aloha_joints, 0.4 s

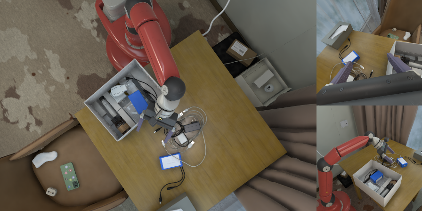R joints 14 11 0 70 145 -67 48, 576 -247 176, 37 -63 -68, -85 -53 3, 102. Torso joints 185. Camera 549 -211 1050, -6 5 -100, 57 82 1
[0.245, 0.192, 0.003, 1.216, 2.532, -1.162, 0.835, 0.93, 0.185]

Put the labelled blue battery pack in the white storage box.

[0.314, 0.299, 0.061, 1.205, 2.600, -0.849, 0.618, 0.98, 0.185]
